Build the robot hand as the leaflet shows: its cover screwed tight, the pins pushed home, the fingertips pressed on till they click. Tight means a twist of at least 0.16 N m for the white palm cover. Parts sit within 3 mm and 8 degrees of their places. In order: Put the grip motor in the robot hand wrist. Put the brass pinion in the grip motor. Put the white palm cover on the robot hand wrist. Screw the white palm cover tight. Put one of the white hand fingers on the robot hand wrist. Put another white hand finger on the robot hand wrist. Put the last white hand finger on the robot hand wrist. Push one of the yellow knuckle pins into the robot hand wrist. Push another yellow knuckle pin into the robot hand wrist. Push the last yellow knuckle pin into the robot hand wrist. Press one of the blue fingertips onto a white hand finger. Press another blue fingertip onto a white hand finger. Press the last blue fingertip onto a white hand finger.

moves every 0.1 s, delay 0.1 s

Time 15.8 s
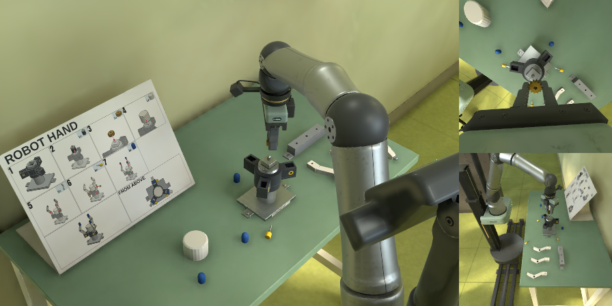C541 R525724514500600500498500600027e551641431

R499513499500501500500
R500506500
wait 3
R500500500
hold
hold
R500501500
R500503500500499500500
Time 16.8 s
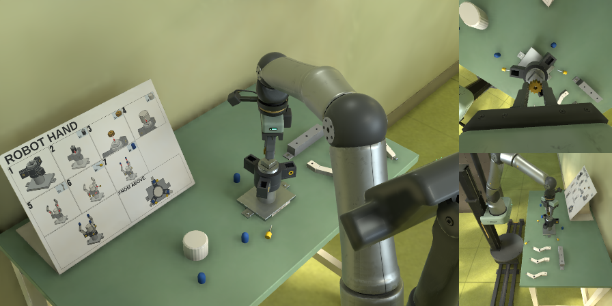C541 R524728513500600500499500600027e550641431

R500504500500498500500
R500505500
R500505500
R500505500
R500504500
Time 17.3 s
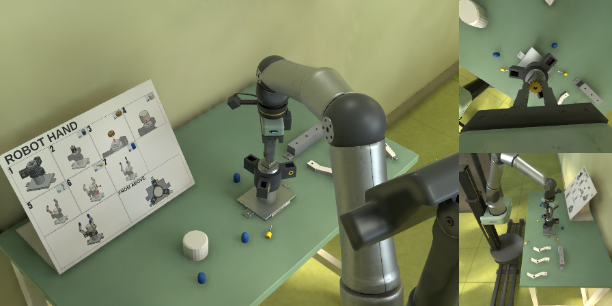C541 R524730513500600500497500600027e550642432

R500504500
R500505500
R500505500
R500505500
R500504500
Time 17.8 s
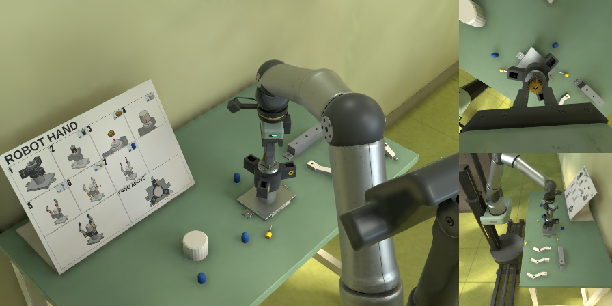C541 R524733513500600500497500600027e550642433

R500505500
R500507500
R500500500
hold
hold
R500500500
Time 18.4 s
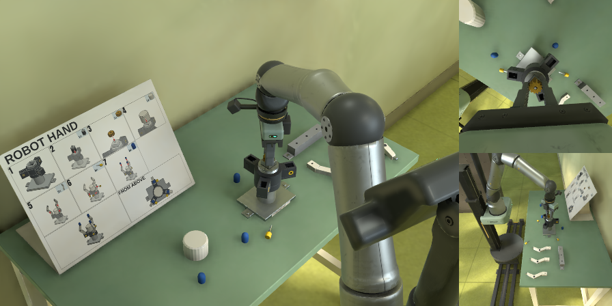C541 R524733513500600500497500600027e550642433

hold
hold
R500500500500500500515
hold
hold
hold
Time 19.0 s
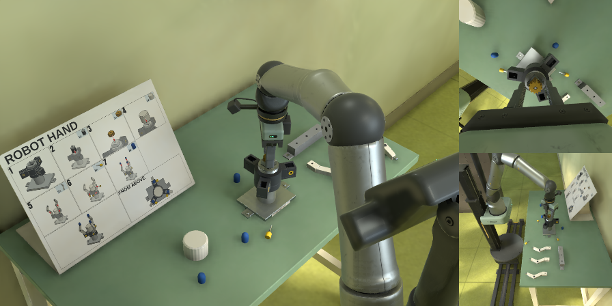C541 R524733513500600500497500600042e550642433

R499498500
R499488499
R496480496500498500540
R488485488500493500500
R478496479500488500500
R467506468500484500500
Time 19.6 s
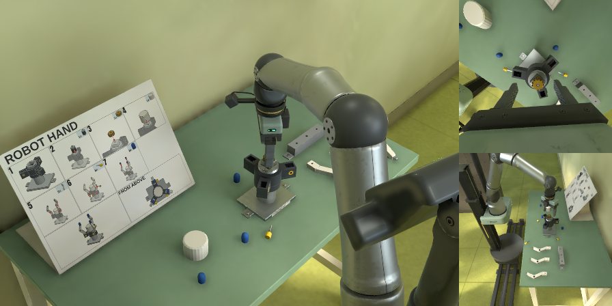C541 R520727510500600500490500599082e550640428

R460512460500480500500
R457515456499477500500
R457517456499477500500
R457520457500478500500
R458523458500479500500
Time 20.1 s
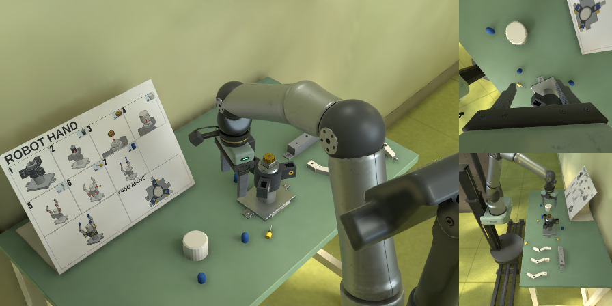C541 R498735488500600500452500588082e546638421

R462527461500480500500
R468530467500483500500
R479530479500489501500
R490527490500495501500
R496516497
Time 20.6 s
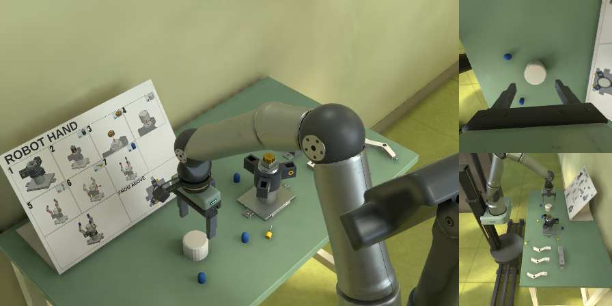C541 R481750471500600500428500570082e538641423

R499506499
R500501501500500500500
hold
hold
hold
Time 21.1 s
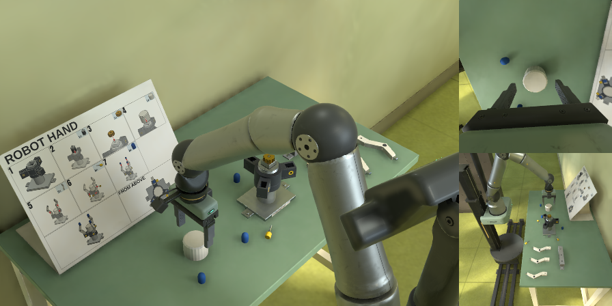C541 R481753471500600500428500569082e537641424

hold
R501510500
R501520499
R500524500499500500500
R500522500
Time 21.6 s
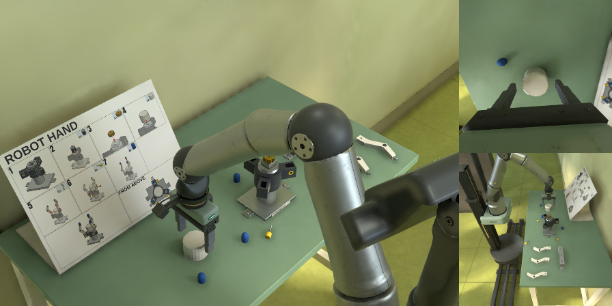C541 R481760470500600500428500569082e535643427

R500515500
R500506499501500500460
R500501500500500500460
R500500500500500500460
R500500500500500500490
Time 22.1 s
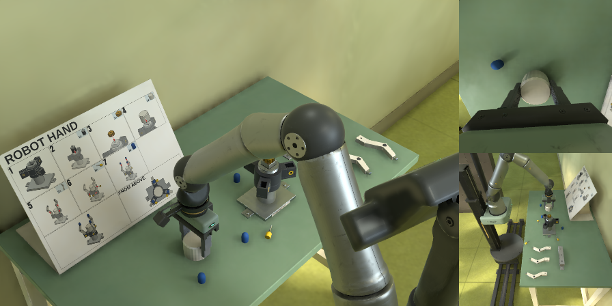C541 R481764470500600499428500569057e534645429

R500498500500500500490
R500488501500500500490
R502477502500499500500
R511468510500496500500
R521465521500493500500
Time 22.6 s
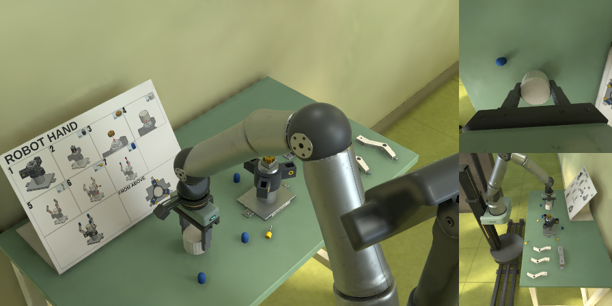C541 R483755472500600500426500567057e538642426

R530465530500490500500
R536468536500488500500
R538470538500487500500
R538470538500487500500
R538470539500487500500
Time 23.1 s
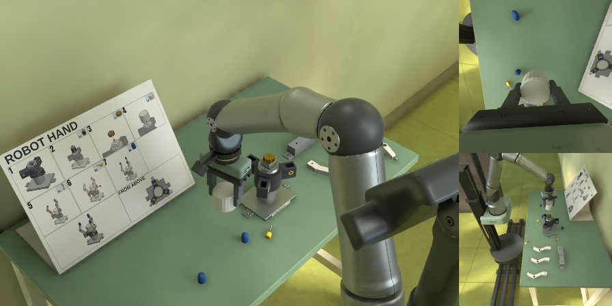C541 R502737491500600500413500549057e549639425

R539470539500487499500
R537471537500487499500
R535475534500488500500
R528486528500491500500
R520499520500493500500
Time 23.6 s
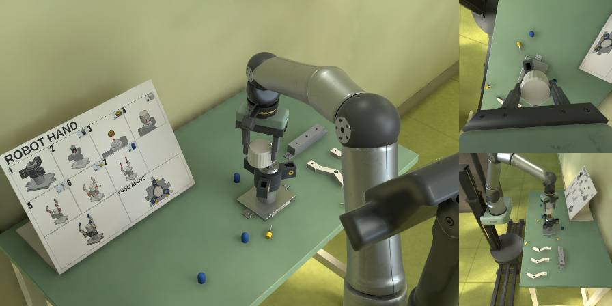C541 R521723510500600499404500528057e555640430

R511511511
R505517505501499500500
R501513501
R500506500
hold
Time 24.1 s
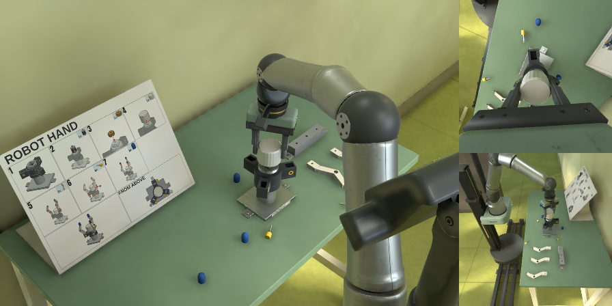C541 R524729513500600500403500525057e556642433

hold
hold
R500500500
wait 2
R500501500
R499503501500499500500
R499505501
R500505500
R500505500
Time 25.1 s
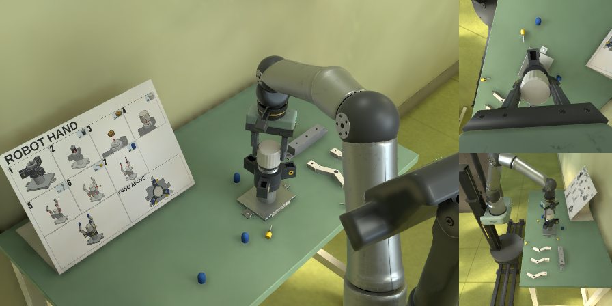C541 R524731514500600500403500524057e556642434

R500505500
R500505500
R500505500
R500506500
R500505500
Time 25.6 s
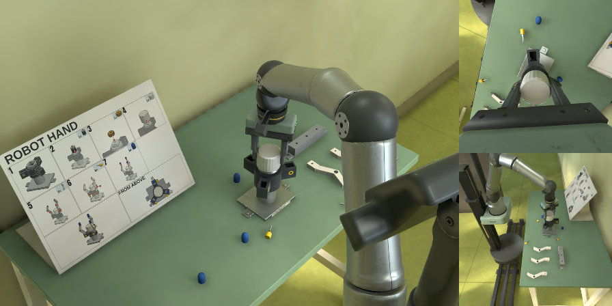C541 R524733514500600500403500524057e556643435

R500505500
R500507501
R500500500
hold
hold
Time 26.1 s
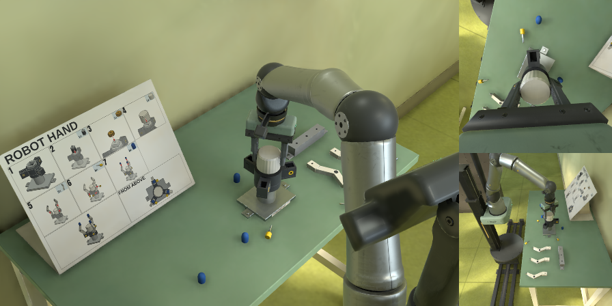C541 R524734513500600500403500524057e556643435

hold
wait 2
R500500501500503500500
R500501501500513500500
R500502501500525500500
R500502500500536500500
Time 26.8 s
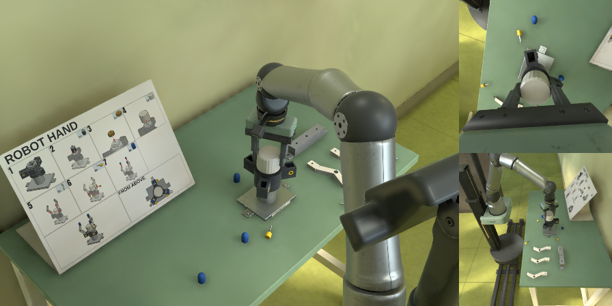C541 R524734513500600500409500542057e555643435

R500503500500543500500
R500503500500546500500
R500502501500547500500
R500502501500547500500
R500502501500547500500
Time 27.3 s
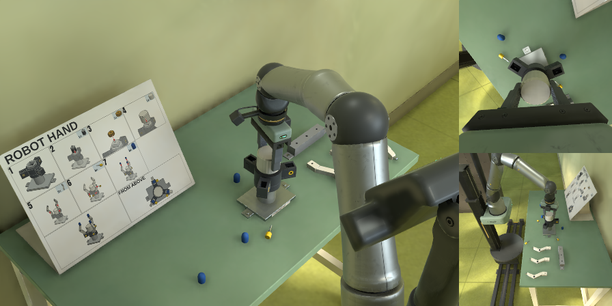C541 R524734513500600500472500596057e551642434

R500502500500547500500
R500502500500547500500
R500503500500547500500
R500502500500547500500
R500502500500547500500
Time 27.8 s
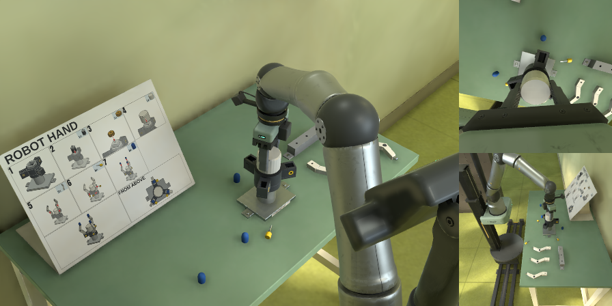C541 R524734513500600500557500582057e547643432

R500503500500546500500
R500502500500546500500
R500502500500547500500
R500503500500547500500
R500503500500547500500
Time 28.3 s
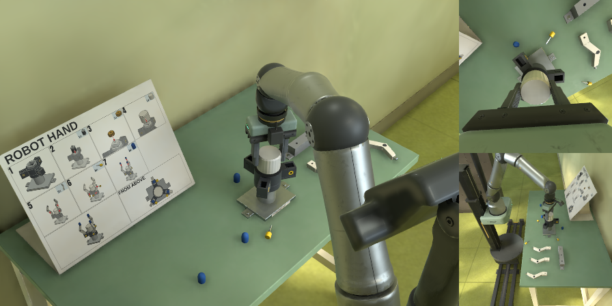C541 R524734513500600500600500509057e543643431

R500502500500547500500
R500502500500547500500
R500503500500547500500
R500503500500547500500
R500502500500547500500
